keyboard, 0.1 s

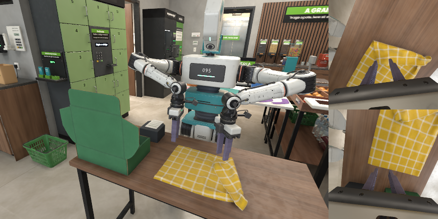R 65 467 802, -3 100 -8, -31 -8 -95, 40. L 277 483 683, 0 100 0, 26 0 -97, 42. Base. Camera 558, 1 36 93, 100 -2 0

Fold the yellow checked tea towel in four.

R> d7 f6 w13 i1 L> a3 f5 w5 e1
